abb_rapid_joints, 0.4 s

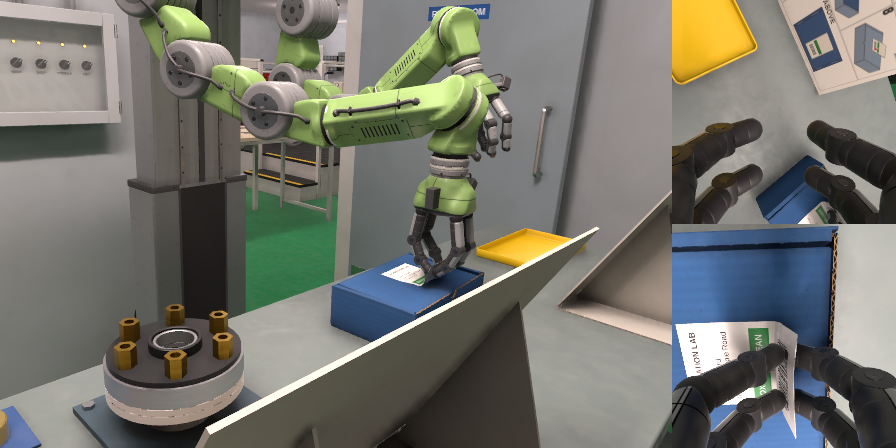R joints -17 33 24 44 135 127 151, 616 -29 979, -1 0 -100, 100 3 -1, 0, tips 19 -7 147, 18 8 146, -18 9 146, -18 -7 146. L joints 6 -10 68 77 127 142 -89, 560 238 1141, 42 0 -91, 79 -49 37, 30, tips 18 23 146, 18 -23 147, -18 -23 147, -18 23 147. Torso joints 820. Base. Camera 1010 -759 1269, -62 74 -27, 76 65 5
T_ROB_R: MoveAbsJ [-17.4,33.4,24.4,43.6,135.0,126.9,150.8], vmax, fine, tool0;
T_ROB_R: g_MoveTo 0.0;
T_ROB_R: Set_thumb [18.5,-6.6,146.6];
T_ROB_R: Set_index [18.4,8.5,146.5];
T_ROB_R: Set_middle [-18.4,8.9,146.2];
T_ROB_R: Set_ring [-18.4,-6.6,146.3];
T_ROB_L: MoveAbsJ [6.1,-10.5,67.9,77.4,127.5,141.5,-89.4], vmax, fine, tool0;
T_ROB_L: g_MoveTo 29.9;
T_ROB_L: Set_thumb [18.4,22.9,146.3];
T_ROB_L: Set_index [18.4,-23.0,146.9];
T_ROB_L: Set_middle [-18.4,-23.1,147.0];
T_ROB_L: Set_ring [-18.4,23.3,146.8];
Set_torso [820.0];
Set_base [0.0,0.0,0.0];

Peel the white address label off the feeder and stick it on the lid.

T_ROB_R: MoveAbsJ [-17.1,37.8,19.7,41.9,138.2,120.5,154.3], vmax, fine, tool0;
T_ROB_R: g_MoveTo 27.3;
T_ROB_R: Set_thumb [18.5,-20.1,146.6];
T_ROB_R: Set_index [18.4,24.2,146.4];
T_ROB_R: Set_middle [-18.4,22.8,146.3];
T_ROB_R: Set_ring [-18.4,-22.2,146.3];
T_ROB_L: g_MoveTo 29.8;
T_ROB_L: Set_thumb [18.4,22.1,146.4];
T_ROB_L: Set_index [18.4,-23.3,146.8];
T_ROB_L: Set_middle [-18.4,-23.0,147.1];
T_ROB_L: Set_ring [-18.4,23.8,147.0];
